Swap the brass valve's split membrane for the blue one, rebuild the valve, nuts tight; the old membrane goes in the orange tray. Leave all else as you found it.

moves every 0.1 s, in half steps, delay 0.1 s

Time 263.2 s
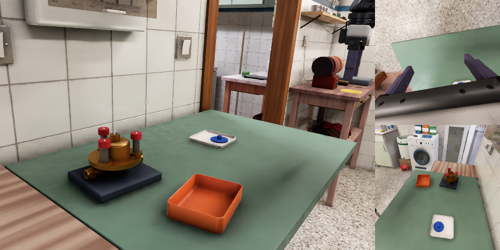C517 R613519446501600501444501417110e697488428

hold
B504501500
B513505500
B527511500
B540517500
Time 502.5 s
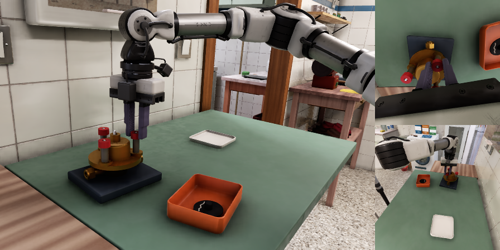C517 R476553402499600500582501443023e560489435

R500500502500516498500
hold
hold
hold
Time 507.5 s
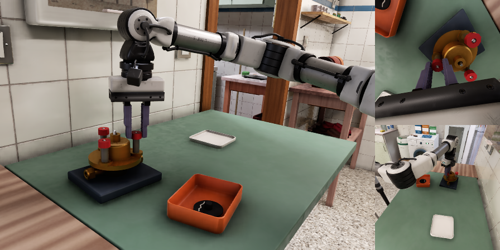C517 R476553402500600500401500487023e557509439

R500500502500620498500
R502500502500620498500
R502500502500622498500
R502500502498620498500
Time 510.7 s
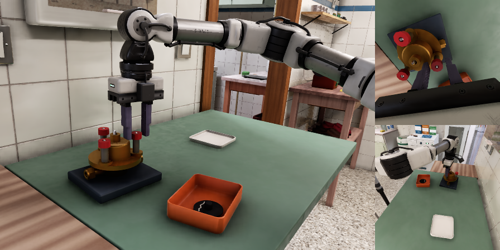C517 R476553402500600500560500580035e559500438

R500500500500380502500
R500500500500380502500
R500502500500380500500
R500500498500380500500
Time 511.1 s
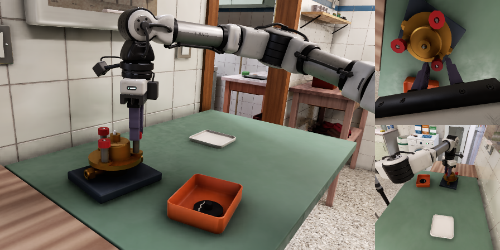C517 R476553402500600500481500598035e558504439

R500500500500380500500
R500500500500380502500
R500500500500380502500
R500500500500380500500
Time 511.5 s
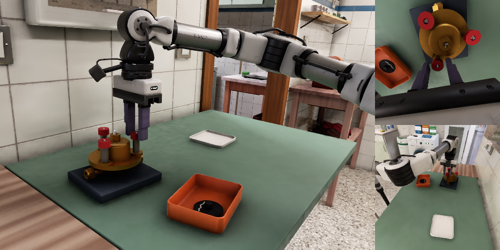C517 R476553402500600500414500552035e558507439

R500500500500380500500
R500500500500380500500
R500500500500380502500
R500500500500380502500
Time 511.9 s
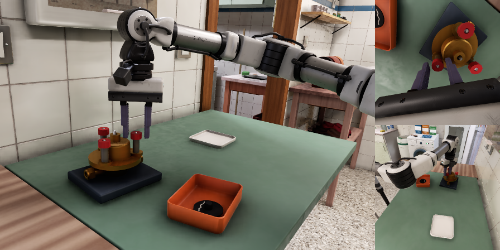C517 R476553402500600500404500472035e557510439

R500502500500380500500e494520500
R500500500500378500500
R500500500500378500500
R500500500500384500500
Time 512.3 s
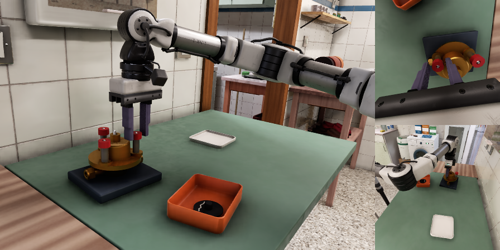C517 R476553402500600500457500410035e557513439

R500500500500404500500
R500500500500430500465
R500500500500458502500
R500500498500480500500
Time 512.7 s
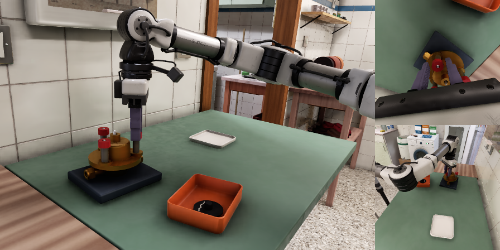C517 R476553402500600500516500401034e556513439

R500500500500492500500
hold
hold
hold
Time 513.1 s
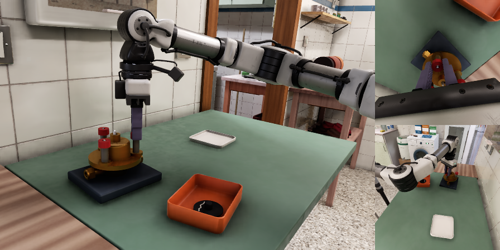C517 R476553402500600500522500403023e556514439

hold
R500500500500548500500
R500500500500594500500
R500500500500618500500
R500500500500618498500
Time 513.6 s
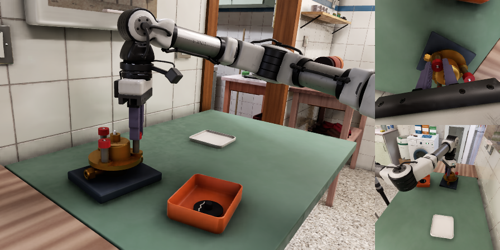C517 R476553402500600500472500404023e557512439

R500500500500620498500
R500500500500622498500e502496500
R500500500500622498500
R500500502500620498500
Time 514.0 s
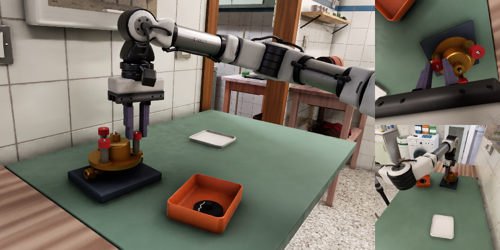C517 R476553402500600500410500456023e557511439

R500500502500620498500
R500500502500620498500
R500500502500620498500
R502500502500620498500
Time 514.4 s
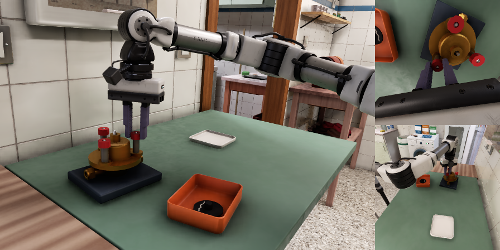C517 R476553402499600500407499537023e558508439

R502500502500622498500
R502500502500622498500
R502500502498620498500
R502500502498620498500e500490498
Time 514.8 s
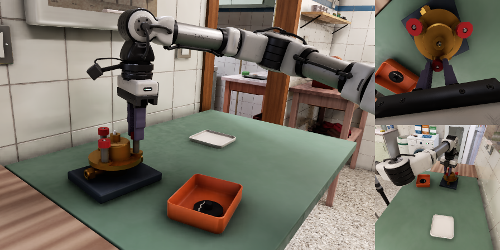C517 R476553402499600500465499594023e558504439

R502500500498620498500
R502500500498618498500
R502500500498606498500
R502500500498588498500
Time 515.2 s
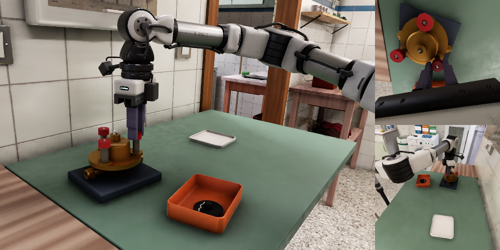C517 R476553402499600500542500591023e559502438

R502500500500554498500
R502500500500524498500
hold
hold
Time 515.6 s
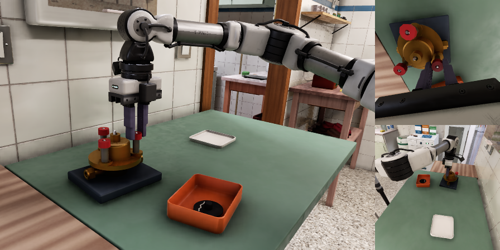C517 R476553402500600500561500579023e559500438

R502500500500504500513
hold
hold
hold
R500496500
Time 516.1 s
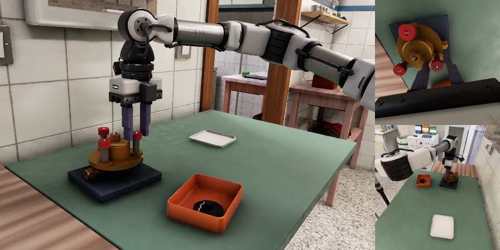C517 R476553402500600500562500578036e559500438

R500476500
R496450500
R478430503
R458422504
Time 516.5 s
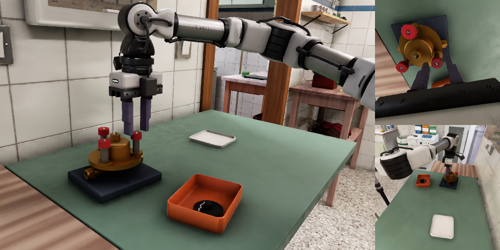C517 R476547402500600500563500578036e558496436

R442424505
R436430504
R440452504
R450472505
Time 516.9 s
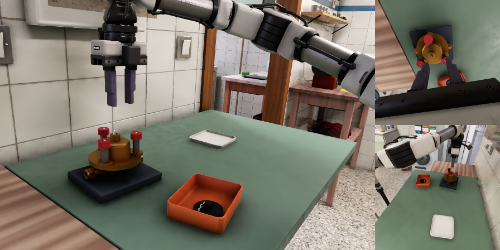C517 R464532403500600500563500578036e548492426

R470490504
hold
hold
hold
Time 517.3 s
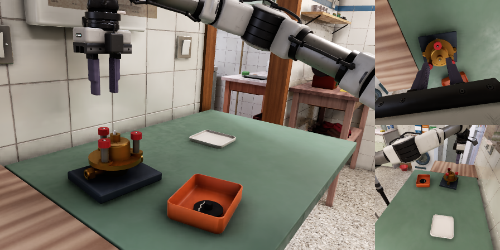C517 R459530403500600500563500578036e545492423

R500500500
hold
hold
hold
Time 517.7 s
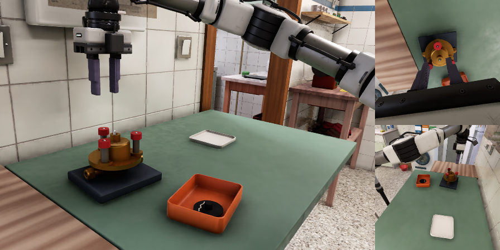C517 R459530403500600500563500578036e545492423

hold
hold
hold
hold
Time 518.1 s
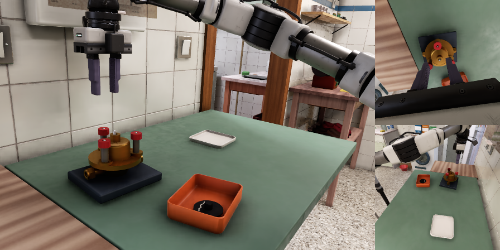C517 R459530403500600500563500578036e545492423

done
